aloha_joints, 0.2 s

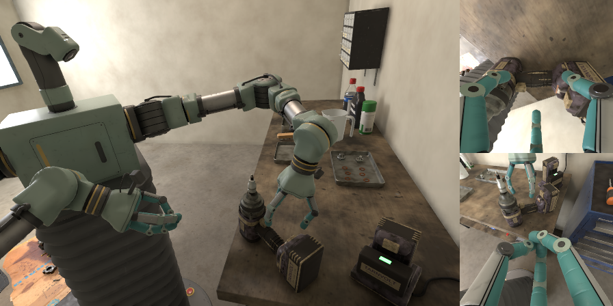R joints 76 14 -80 137 -160 82 -25, 349 150 213, 27 76 -59, 65 -60 -47, 3, tips 0 -4 144, 11 -12 144, 6 6 140. L joints 111 71 -120 95 -98 100 24, 409 424 132, -16 -25 -95, 79 54 -28, 94, tips 0 55 147, 48 -28 146, -48 -28 147. Torso joints 425. Camera 803 83 596, -79 40 -45, 50 86 -11
[1.943, 1.248, -2.095, 1.665, -1.709, 1.747, 0.412, 0.66, 0.000, 0.055, 0.147, 0.048, -0.028, 0.146, -0.048, -0.028, 0.147, 1.328, 0.252, -1.395, 2.393, -2.799, 1.433, -0.430, 0.02, 0.000, -0.004, 0.144, 0.011, -0.012, 0.144, 0.006, 0.006, 0.140, 0.425]

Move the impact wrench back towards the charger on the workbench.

[1.914, 1.249, -2.093, 1.678, -1.704, 1.706, 0.436, 0.62, 0.000, 0.050, 0.147, 0.042, -0.025, 0.146, -0.043, -0.025, 0.147, 1.328, 0.252, -1.395, 2.393, -2.799, 1.433, -0.430, 0.00, 0.000, -0.008, 0.145, 0.003, -0.005, 0.143, -0.002, 0.007, 0.144, 0.425]
